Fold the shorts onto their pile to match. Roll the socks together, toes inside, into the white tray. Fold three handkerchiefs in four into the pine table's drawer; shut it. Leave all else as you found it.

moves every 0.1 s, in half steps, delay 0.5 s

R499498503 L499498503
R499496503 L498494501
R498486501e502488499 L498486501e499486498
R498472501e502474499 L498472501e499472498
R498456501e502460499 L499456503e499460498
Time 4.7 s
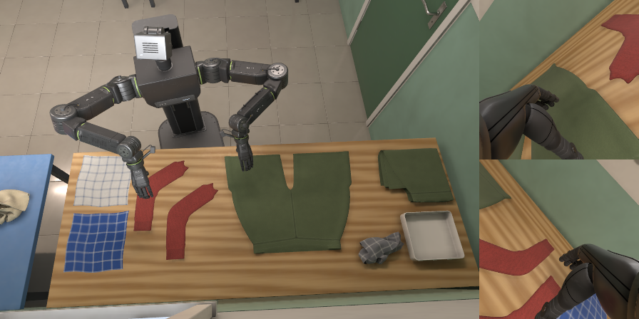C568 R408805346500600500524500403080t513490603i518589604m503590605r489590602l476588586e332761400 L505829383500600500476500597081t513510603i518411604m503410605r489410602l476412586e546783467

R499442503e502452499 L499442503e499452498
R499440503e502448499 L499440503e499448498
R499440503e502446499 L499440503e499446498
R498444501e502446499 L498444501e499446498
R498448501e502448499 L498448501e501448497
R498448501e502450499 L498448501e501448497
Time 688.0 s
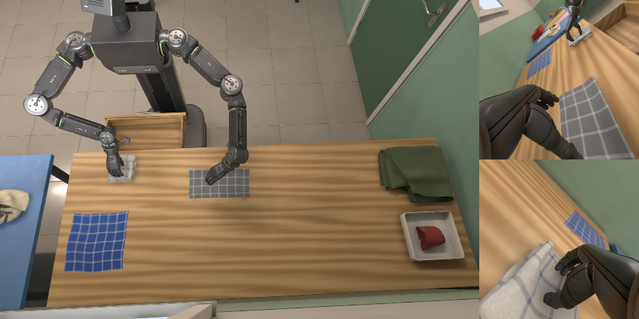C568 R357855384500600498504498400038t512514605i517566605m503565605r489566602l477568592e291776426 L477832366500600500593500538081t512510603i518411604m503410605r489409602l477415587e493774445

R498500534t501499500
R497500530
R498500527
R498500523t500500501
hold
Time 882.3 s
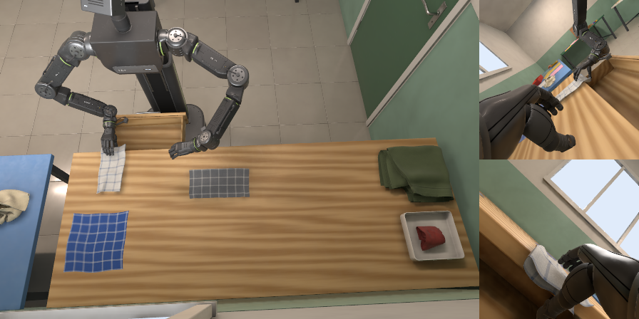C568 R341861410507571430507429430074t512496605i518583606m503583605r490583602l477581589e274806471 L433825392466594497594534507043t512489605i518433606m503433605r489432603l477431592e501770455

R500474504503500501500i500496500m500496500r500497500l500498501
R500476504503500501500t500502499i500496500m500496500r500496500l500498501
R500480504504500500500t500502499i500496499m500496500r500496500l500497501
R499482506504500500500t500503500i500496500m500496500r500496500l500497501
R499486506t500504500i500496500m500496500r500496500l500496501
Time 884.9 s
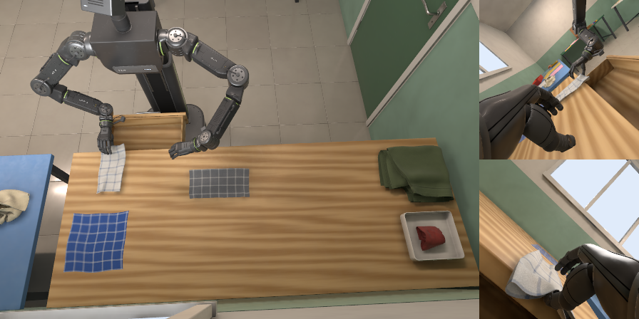C568 R341852407506574433507433426038t513515604i518565605m504566605r490564602l477565592e271803473 L433825392466594497594534507043t512489605i518433606m503433605r489432603l477431592e501770455

R500500504t500505499i500498500m500498500r500498500l500497500
R499502506t500502500i500498500m500497500l500498500
R500502507t500504500i500495500m500495500r500496500l500496500
R500504507i500496500m500495500
R500504507t500504500i500496500m500495500r500495500l500496500
R498506508i500496500m500495500l500497500
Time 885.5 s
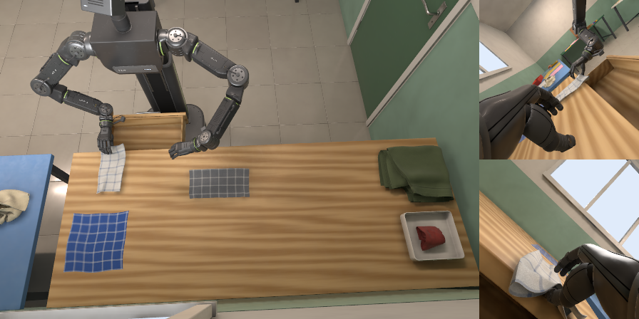C568 R341852407506574433507433426032t513519605i518562605m503564605r489560602l477562592e271803473 L433825392466594497594534507043t512489605i518433606m503433605r489432603l477431592e501770455

R498506508t500504500i500496500m500495500r500495500l500495500
R498506508t500504500i500495500m500495500
R500504507t500504500i500495500m500495500r500495500l500495500
R500504507t500504500i500495500m500495500r500497500
R500504507t500503499i500499500m500499500r500496500l500496500
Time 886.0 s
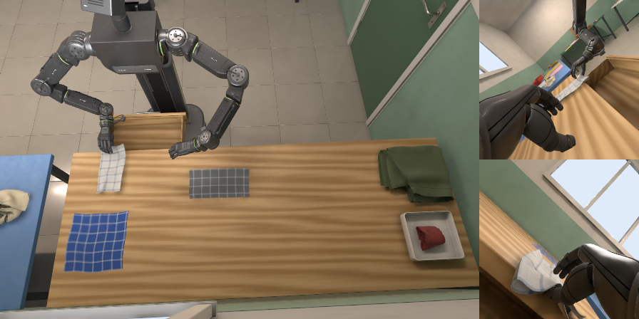C568 R341853408506574433507433426022t513523605i518557605m503558605r490556602l477558592e271803473 L433825392466594497594534507043t512489605i518433606m503433605r489432603l477431592e501770455

Rt500509497i500496499m500498499r500496500l500496500
R499502506t501514495i499493497m500496498r500496500l500496500
Rt501514495
R499500503t501509497
Ri500494498
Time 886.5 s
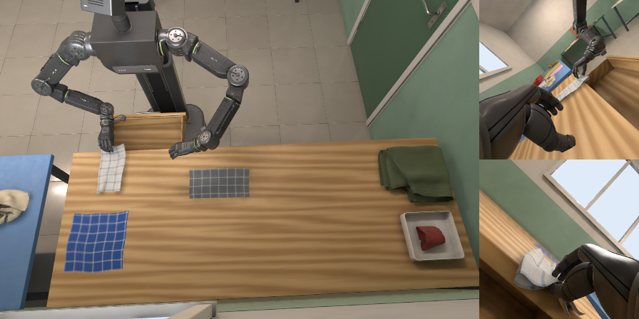C568 R341854409506574433507433426009t513529605i518550605m503551605r490549602l477551592e271803474 L433825392466594497594534507043t512489605i518433606m503433605r489432603l477431592e501770455

hold
Rt501508497
Rr500499500l500499500
Rm500498500
hold
